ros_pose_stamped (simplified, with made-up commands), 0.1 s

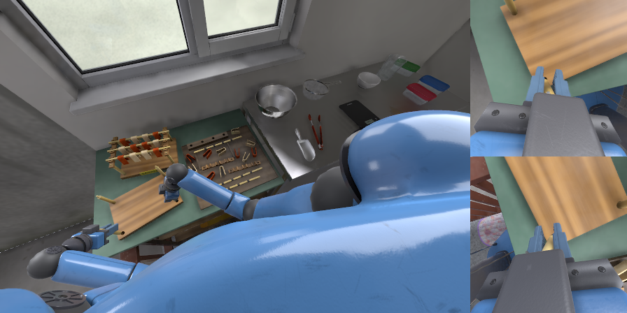R 399 185 107, 4 47 -88, 100 -10 0, 18. L 360 425 106, 45 -18 -88, -37 -93 0, 18. Base. Camera 92 -26 827, 47 -19 -86, -38 -92 0
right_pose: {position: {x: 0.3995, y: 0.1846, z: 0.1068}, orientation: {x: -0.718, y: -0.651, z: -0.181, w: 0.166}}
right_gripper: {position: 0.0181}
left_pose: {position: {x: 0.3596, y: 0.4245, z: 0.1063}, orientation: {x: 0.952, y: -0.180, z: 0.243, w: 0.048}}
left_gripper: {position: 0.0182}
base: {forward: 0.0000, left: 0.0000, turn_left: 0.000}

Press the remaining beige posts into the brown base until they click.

right_pose: {position: {x: 0.3995, y: 0.1845, z: 0.1068}, orientation: {x: -0.718, y: -0.651, z: -0.181, w: 0.166}}
right_gripper: {position: 0.0000}
left_pose: {position: {x: 0.3600, y: 0.4246, z: 0.1063}, orientation: {x: 0.952, y: -0.180, z: 0.243, w: 0.048}}
left_gripper: {position: 0.0001}
base: {forward: -0.0001, left: -0.0002, turn_left: 0.000}
